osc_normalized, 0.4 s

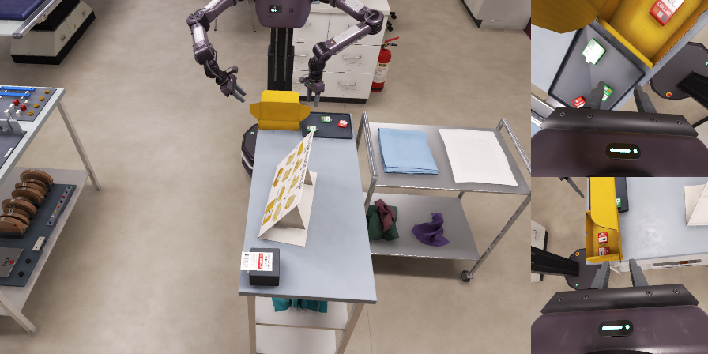R 558 -175 1038, -9 64 -76, 99 0 -12, 35. L 431 177 930, 16 -1 -99, -83 -54 -13, 53. Base. Camera 2145 6 2181, -68 -3 -73, -5 100 1

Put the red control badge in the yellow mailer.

[0.000, 0.000, 0.000, 0.000, 0.000, 0.000, 0.36, 0.155, 0.448, -0.029, -0.050, 0.079, 0.425, 0.03, 0.000, 0.000, 0.000]
